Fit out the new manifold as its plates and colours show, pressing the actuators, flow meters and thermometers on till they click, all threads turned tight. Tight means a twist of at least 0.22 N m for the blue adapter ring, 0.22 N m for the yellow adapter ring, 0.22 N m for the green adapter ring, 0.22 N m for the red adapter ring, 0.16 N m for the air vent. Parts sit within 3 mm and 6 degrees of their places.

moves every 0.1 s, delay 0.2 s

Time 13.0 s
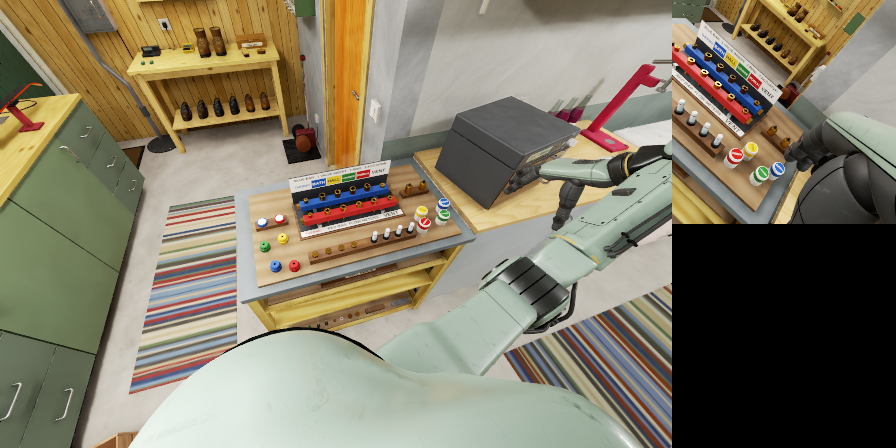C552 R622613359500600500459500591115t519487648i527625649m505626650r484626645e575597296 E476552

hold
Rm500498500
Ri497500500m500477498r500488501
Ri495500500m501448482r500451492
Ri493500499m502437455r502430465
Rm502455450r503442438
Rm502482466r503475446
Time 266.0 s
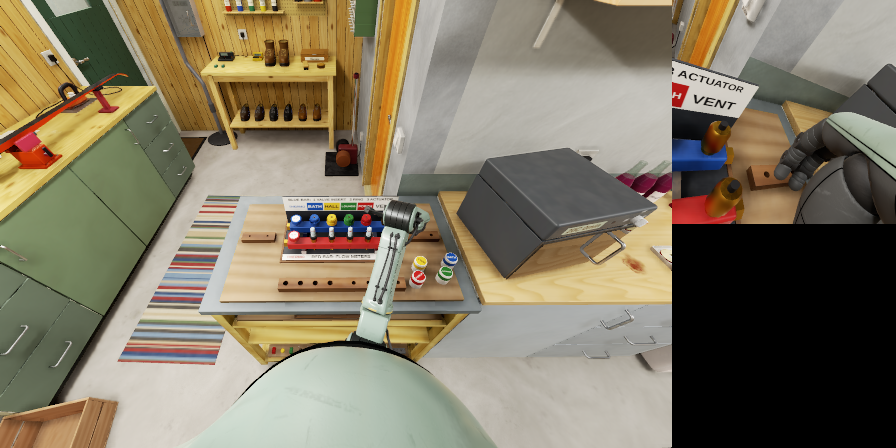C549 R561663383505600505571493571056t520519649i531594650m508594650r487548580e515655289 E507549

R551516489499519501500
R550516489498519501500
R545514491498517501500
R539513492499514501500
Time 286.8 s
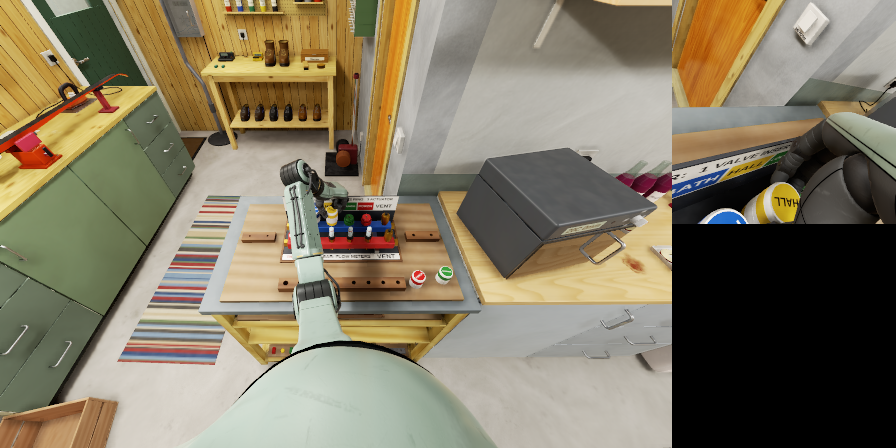C549 R494660412503600498582499558034t519528648i531581650m509582650r487551568e485639315 E507549

hold
Rt502523494i499489497m499488496
R500499500t499500500i500499500m500499500
R500500500t500499500i500501500m500501500
hold
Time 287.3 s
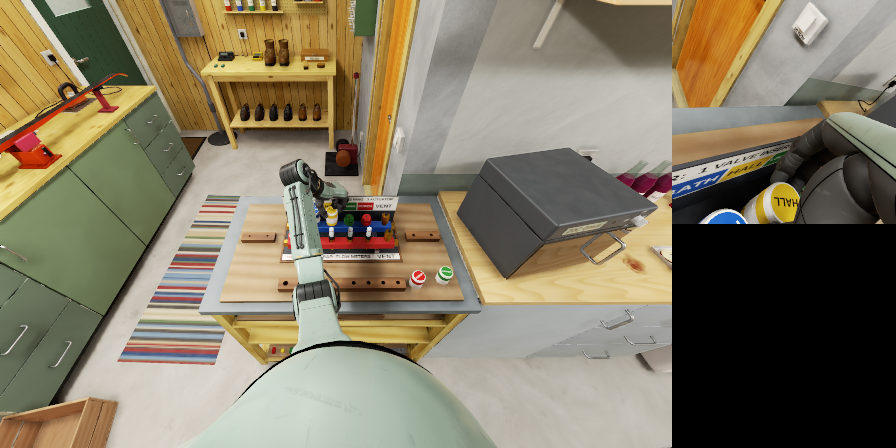C549 R494660412503600498582499558036t518527649i532582650m509583650r487551568e485639315 E507549

R499499500t500501500i499501500m500501500
R499496500t500500499
R500490500t500496500i500505500m500504500r500500501
R502484499500499500500t501493500i500509500m500508499r500498506
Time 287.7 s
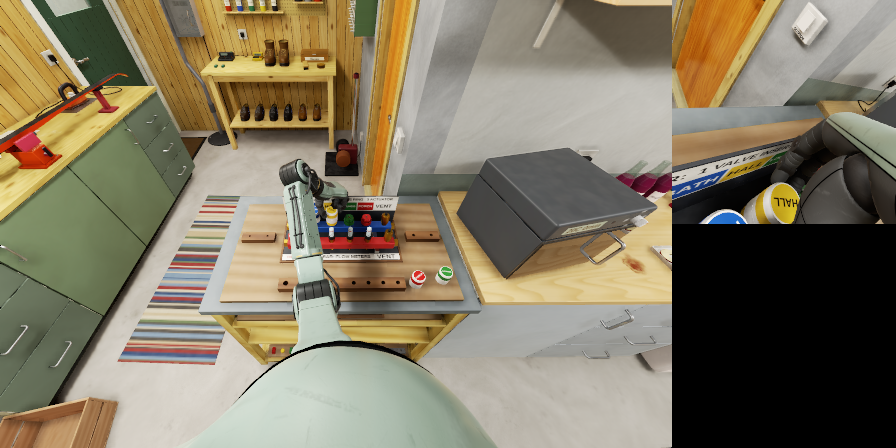C549 R494660412503600498582499558040t519525649i531584650m509585651r487551568e485638315 E507549

R510483494t501492500i500510500m500510499r500499506
R520486488t501496500i500505500m499506500r500499507
R533492483t500499500m499502500r500499506
R543498478500499501500r500499505
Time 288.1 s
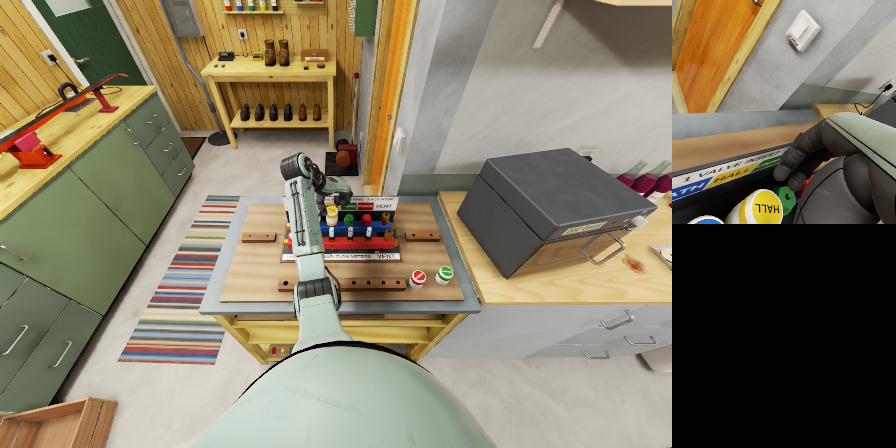C549 R498653410503600498581499558057t519518648i531594650m509594650r487550574e487638315 E507549

R547501476m500499500r500499503
R548503475500499500500
R548504475500499500500
R547505475500499500500
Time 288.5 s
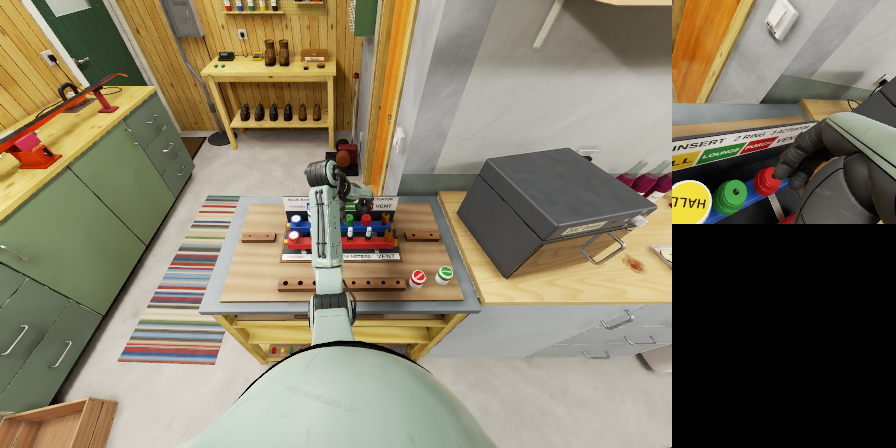C549 R518653399502600499580499560056t519518648i531594650m508594650r487548579e496645308 E507549

R547505475500499500500
R548507475500499500500
R547510475500499500500
R546514476500499500500
